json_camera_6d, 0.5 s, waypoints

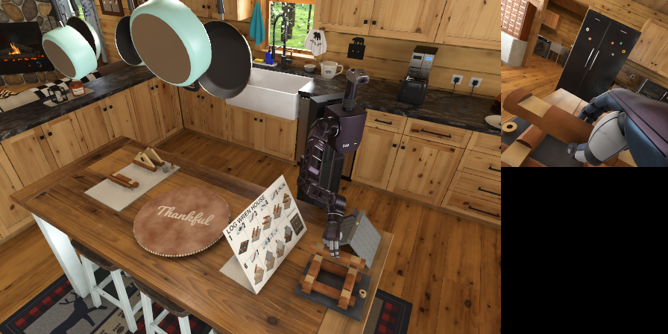R 333 330 1226, 13 98 16, -48 20 -85, 31, tips 13 18 104, 20 61 105, 5 61 105, -9 35 47, -18 35 42. Base. Camera 2043, -1 -82 -58
{"arm": {"position": [0.333, 0.330, 1.226], "rotation": [0.869, -0.033, -0.494, -0.479, 0.199, -0.855], "gripper": 0.031, "thumb": [0.013, 0.018, 0.104], "index": [0.020, 0.061, 0.105], "middle": [0.005, 0.061, 0.105], "ring": [-0.009, 0.035, 0.047], "little": [-0.018, 0.035, 0.042]}, "base": [0.000, 0.000, 0.000]}

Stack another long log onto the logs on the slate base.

{"arm": {"position": [0.337, 0.355, 1.250], "rotation": [0.869, -0.032, -0.494, -0.479, 0.201, -0.855], "gripper": 0.016, "thumb": [0.014, 0.030, 0.102], "index": [0.019, 0.055, 0.104], "middle": [0.005, 0.055, 0.103], "ring": [-0.008, 0.035, 0.047], "little": [-0.018, 0.034, 0.043]}, "base": [0.000, 0.000, 0.000]}
